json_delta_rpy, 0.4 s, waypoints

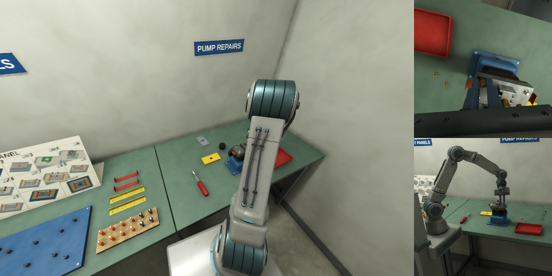R 448 -321 177, -1 0 -100, -41 91 0, 12. Base. Head -20 41. Camera 3 120 727, 71 -26 -66, -35 -94 0

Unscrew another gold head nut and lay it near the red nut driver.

{"arm": {"position": {"x": 0.1, "y": 0.0, "z": 1.9}, "rotation": {"roll": -0.1, "pitch": -0.1, "yaw": 7.7}, "grip": 0.00}}
